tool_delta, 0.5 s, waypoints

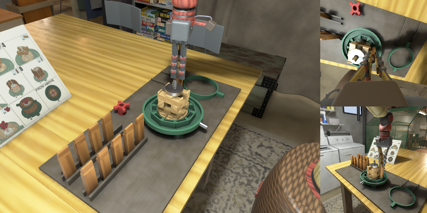R 70 385 658, 0 100 0, 26 0 97, 9. Camera 558, 1 63 78, 100 -2 0

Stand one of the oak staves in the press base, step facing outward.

R500499505500500500491
